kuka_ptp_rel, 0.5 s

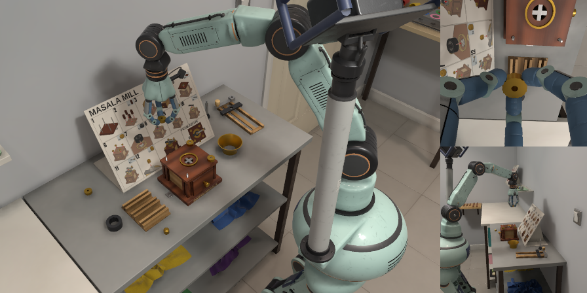R joints -31 24 80 -3 71 -121, 471 271 283, 0 0 -100, -89 46 0, 19, tips 0 -17 146, 16 9 146, -15 9 146. Torso joints 305. Base. Camera -310 814 1049, 51 -52 -68, -70 -71 2

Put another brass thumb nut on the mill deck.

PTP_REL {A1 1.08, A2 6.67, A3 8.17, A4 -0.09, A5 -14.86, A6 -21.79}
GRIP(4.4)
